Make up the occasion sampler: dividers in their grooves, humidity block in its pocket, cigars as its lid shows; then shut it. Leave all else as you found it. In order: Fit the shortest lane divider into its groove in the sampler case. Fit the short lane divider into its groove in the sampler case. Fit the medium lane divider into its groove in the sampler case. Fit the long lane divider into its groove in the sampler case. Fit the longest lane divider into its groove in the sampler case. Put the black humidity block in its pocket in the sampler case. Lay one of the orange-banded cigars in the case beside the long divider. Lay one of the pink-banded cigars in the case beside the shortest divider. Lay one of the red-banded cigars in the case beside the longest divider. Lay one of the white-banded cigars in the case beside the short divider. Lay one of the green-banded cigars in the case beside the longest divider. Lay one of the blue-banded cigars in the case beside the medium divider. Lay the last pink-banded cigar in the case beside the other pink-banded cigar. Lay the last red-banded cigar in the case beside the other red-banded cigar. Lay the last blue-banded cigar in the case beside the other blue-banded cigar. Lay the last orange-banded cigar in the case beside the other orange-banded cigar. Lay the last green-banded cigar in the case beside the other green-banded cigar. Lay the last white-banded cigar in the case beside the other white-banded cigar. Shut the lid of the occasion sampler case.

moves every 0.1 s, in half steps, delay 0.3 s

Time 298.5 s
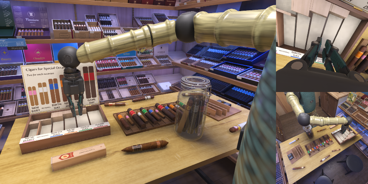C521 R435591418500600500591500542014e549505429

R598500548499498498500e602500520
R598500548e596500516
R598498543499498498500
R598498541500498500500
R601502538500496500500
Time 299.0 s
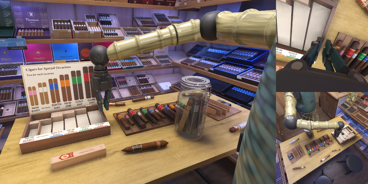C521 R464591433500600500590500544014e581503438

R602498535
R604498530499498498500e600502495
R603498528499498498500
R603496524
R604496521499498498500
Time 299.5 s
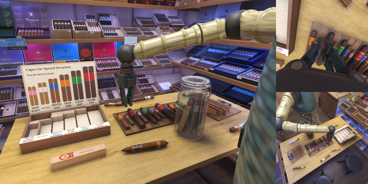C521 R489591443499600500589501546014e603501439

R606500516499498498500
R606498514500498500500
R607498512500498500500e600510469
R607498512499496498500e600512465
R607500512
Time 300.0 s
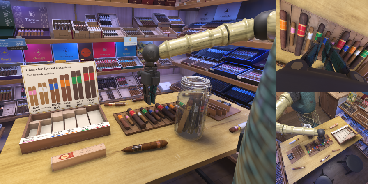C521 R520590449499600500588501548014e636502434

R607500512499498498500
R606498510
R606498510500498500500
R606498510
R607498512499498498500
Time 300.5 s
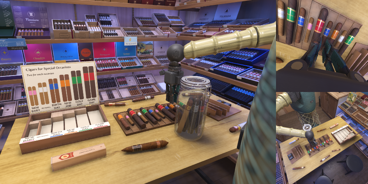C521 R549590453500600500586501550014e662504422

R607498512
R606500510499498498500
R602504509502496499500
R588512509
R556524505
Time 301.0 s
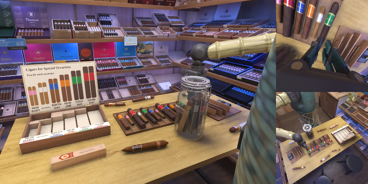C521 R575590456500600499586501552014e681506410

R527530502499500498500
R506520500
hold
hold
hold
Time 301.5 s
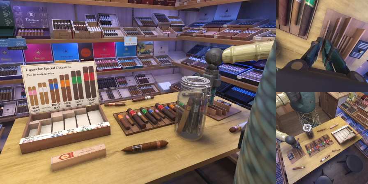C521 R592596458500600500585500553014e693510399

hold
hold
R496500500
R494500500
hold
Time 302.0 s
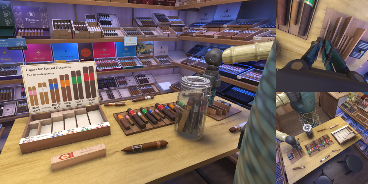C521 R592595458500600500585500553014e693510399

hold
R502498499
hold
R502508499
R504524498500502500500
